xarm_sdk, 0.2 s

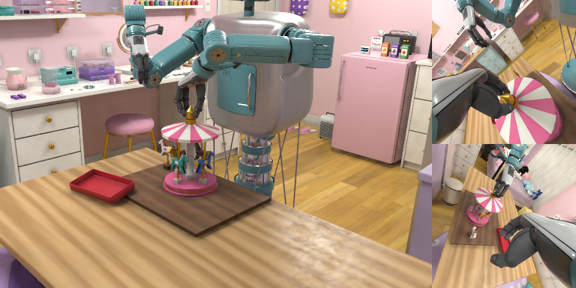R 503 -79 297, 0 0 -100, 55 84 0, 46, tips 15 16 125, 24 77 125, 6 77 125. L 536 206 244, 0 1 -100, -10 99 1, 20, tips 15 -32 124, 24 -67 125, 7 -67 125. Base. Camera 1366 1157 587, -66 -68 -33, -72 69 2
right.set_servo_cartesian([502.6, -78.7, 297.1, 180.0, -0.2, 147.0])
right.set_gripper_position(411)
right.move_thumb(15.0, 15.9, 124.6)
right.move_index(23.5, 77.2, 125.5)
right.move_middle(6.4, 77.4, 125.0)
left.set_servo_cartesian([536.2, 206.1, 244.0, 179.2, -0.2, -174.2])
left.set_gripper_position(179)
left.move_thumb(15.0, -32.0, 123.7)
left.move_index(24.1, -67.0, 125.2)
left.move_middle(6.7, -67.5, 124.8)
base.move(0.0, 0.0, 0.0)

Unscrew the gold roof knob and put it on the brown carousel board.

right.set_servo_cartesian([503.2, -79.4, 297.2, 180.0, -0.2, 146.9])
right.move_thumb(14.5, 16.0, 124.3)
right.move_index(23.5, 77.4, 125.5)
right.move_middle(6.5, 77.6, 125.1)
left.set_servo_cartesian([537.3, 205.8, 243.0, 179.8, 0.1, -149.2])
left.set_gripper_position(47)
left.move_thumb(16.0, -46.0, 119.7)
left.move_index(23.1, -61.0, 124.2)
left.move_middle(5.7, -60.5, 122.8)
base.move(0.1, 0.0, 0.0)
